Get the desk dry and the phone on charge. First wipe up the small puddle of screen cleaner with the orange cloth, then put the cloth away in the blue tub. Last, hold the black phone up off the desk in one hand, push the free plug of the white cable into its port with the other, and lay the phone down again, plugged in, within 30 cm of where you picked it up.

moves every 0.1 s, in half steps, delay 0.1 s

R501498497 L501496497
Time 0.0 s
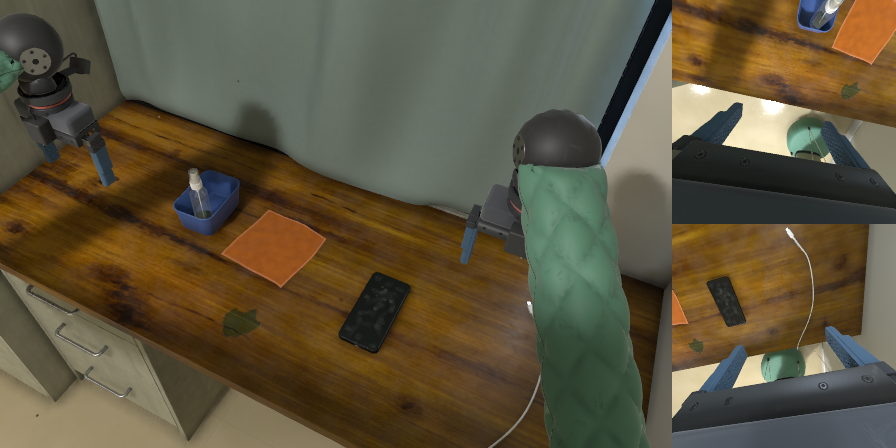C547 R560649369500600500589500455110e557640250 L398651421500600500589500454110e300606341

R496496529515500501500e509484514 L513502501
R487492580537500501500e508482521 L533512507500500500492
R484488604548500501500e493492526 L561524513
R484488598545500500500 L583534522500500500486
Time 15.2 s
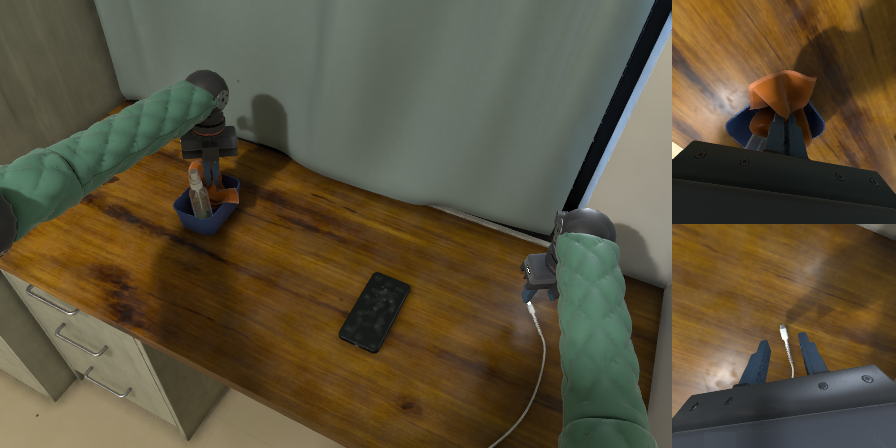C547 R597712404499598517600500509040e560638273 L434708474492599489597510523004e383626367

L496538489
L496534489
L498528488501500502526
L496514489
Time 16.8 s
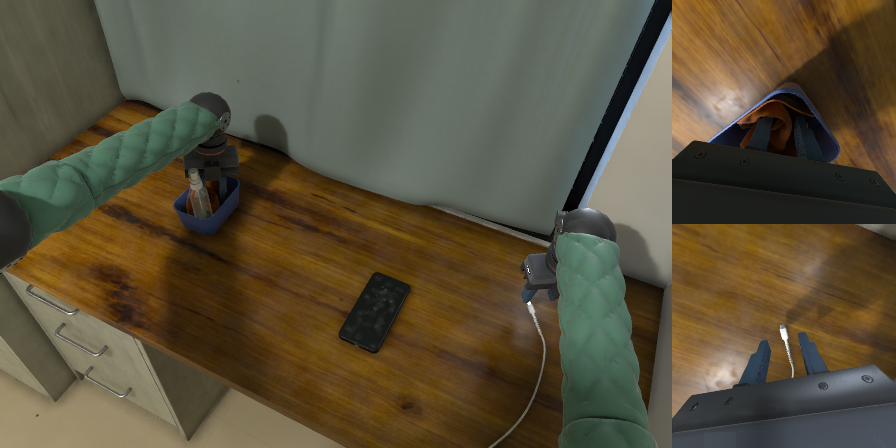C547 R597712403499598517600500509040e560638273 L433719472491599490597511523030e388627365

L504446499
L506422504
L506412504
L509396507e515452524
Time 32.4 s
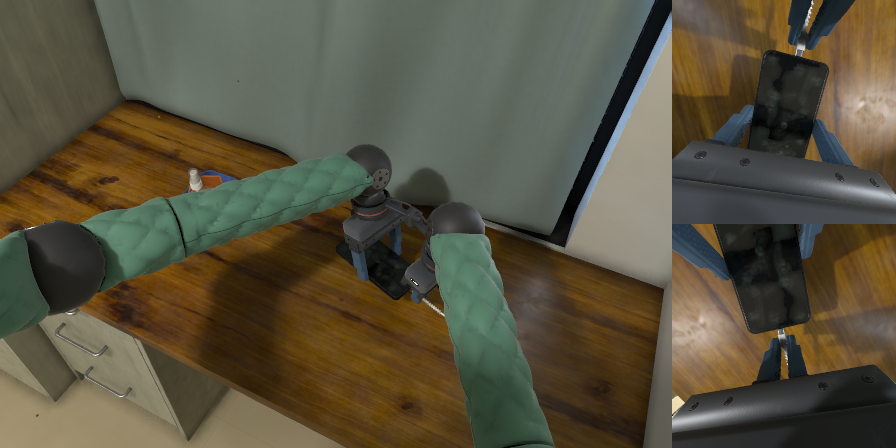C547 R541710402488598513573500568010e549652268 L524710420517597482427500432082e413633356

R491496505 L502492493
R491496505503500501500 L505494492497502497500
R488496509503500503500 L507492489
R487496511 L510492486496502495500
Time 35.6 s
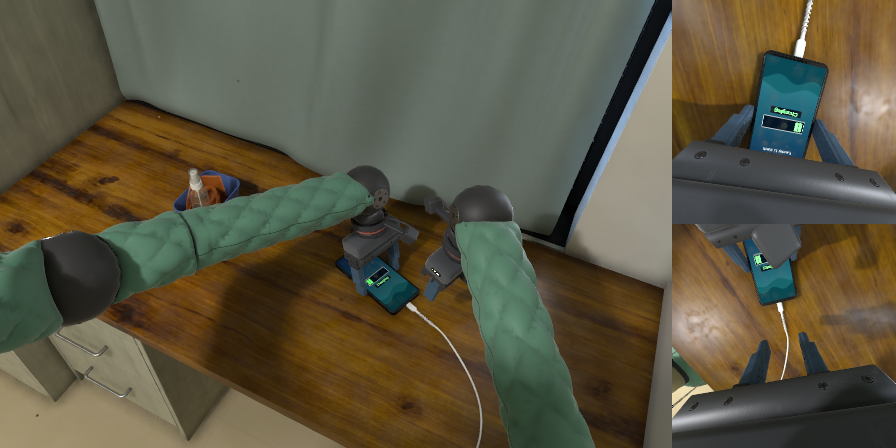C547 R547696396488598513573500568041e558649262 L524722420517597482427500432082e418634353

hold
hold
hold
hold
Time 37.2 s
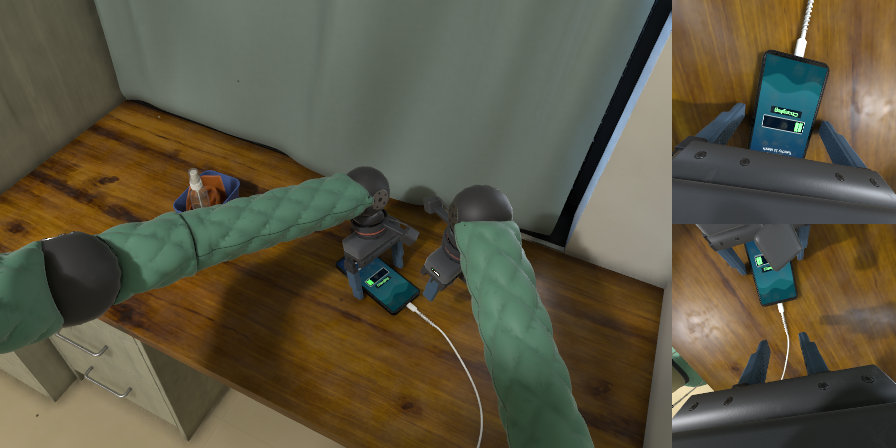C547 R547696396488598513573500568041e558649262 L524723420517597482427500432104e418634353

L494468500
L491446505
L488428509
L484418515
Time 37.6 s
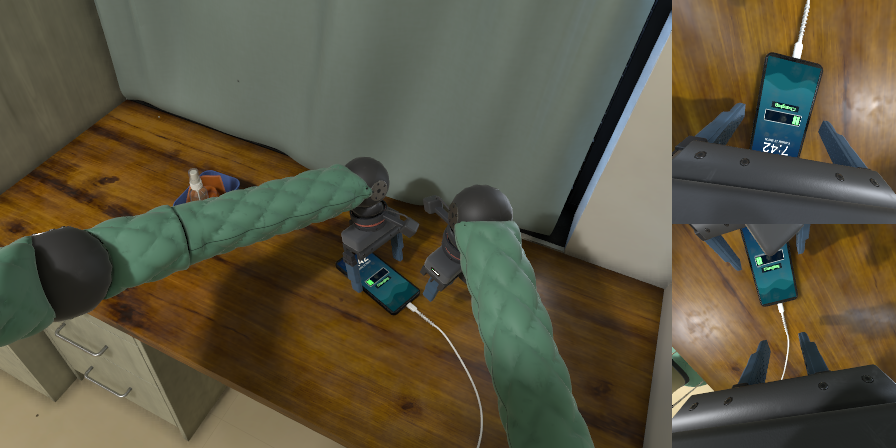C547 R547696396488598513573500568041e558649262 L523716421517597483427501432104e415634355

L480416516e497466525
L482430515
L487444511
L491464505
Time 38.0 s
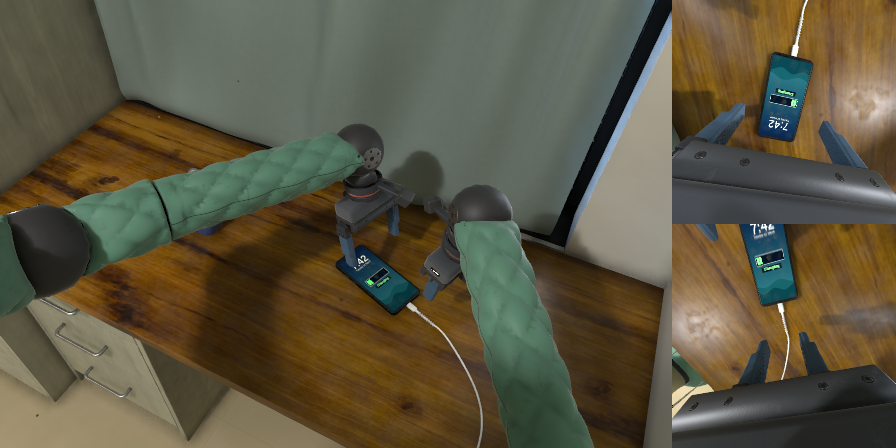C547 R547696396488598513573500568041e558649262 L520701425517597483427501432104e408630360

L494482500
hold
hold
hold
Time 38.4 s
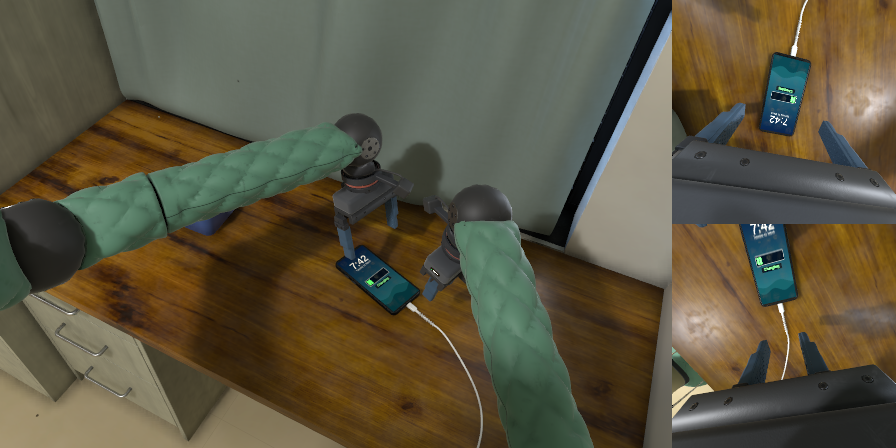C547 R547696396488598513573500568041e558649262 L519698425517597483427501432104e406628361

hold
hold
hold
hold
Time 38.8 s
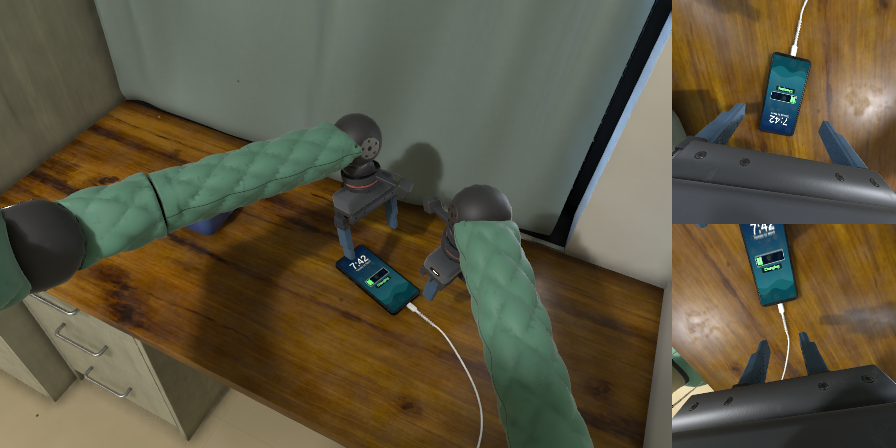C547 R546696396488598513573500568041e558649262 L519698425517597483427501432104e406629361

hold
hold
hold
hold
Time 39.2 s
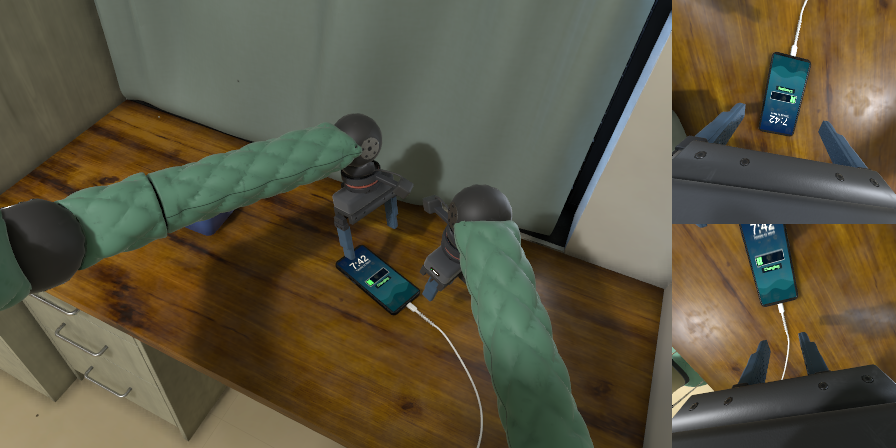C547 R546696396488598513573500568041e558649262 L519698425517597483427501432104e406629361

hold
hold
hold
hold
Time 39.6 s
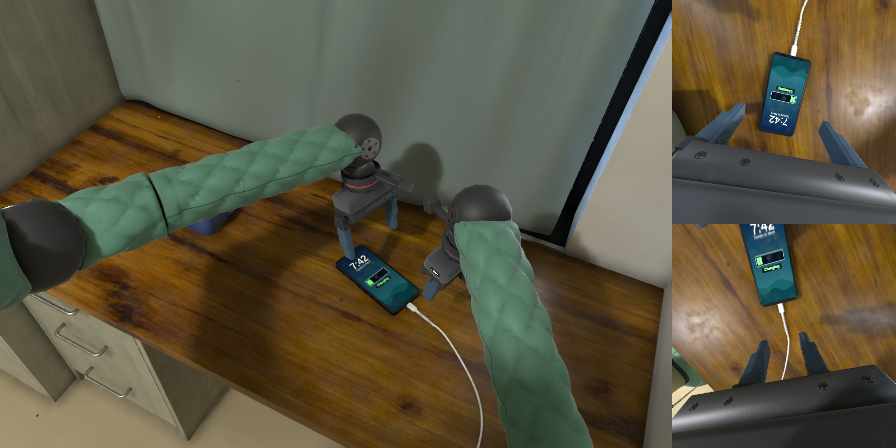C547 R546696396488598513573500568041e558649262 L519698425517597483427501432104e406629361

done
